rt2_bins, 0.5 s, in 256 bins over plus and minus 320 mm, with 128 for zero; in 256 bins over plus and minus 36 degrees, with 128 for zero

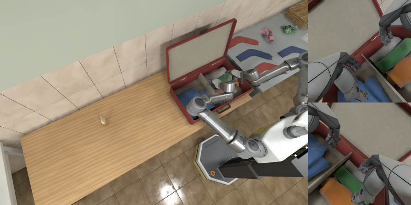R 595 -182 213, 0 0 -100, 99 12 0, 74, tips 11 6 134, 25 96 135, 7 96 135, -11 97 132. L 596 -13 213, 0 0 -100, -99 12 0, 74, tips 11 -6 134, 24 -96 135, 7 -96 135, -11 -96 131. Base. Camera 248 789 1459, 35 -20 -92, -48 -88 1

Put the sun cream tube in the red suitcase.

0 128 128 128 128 128 128 73 128 128 128 128 128 128 128 128 128 128 128 128 128 128 128 128 128 128 74 128 128 128 128 128 128 128 128 128 128 128 128 132 175 128
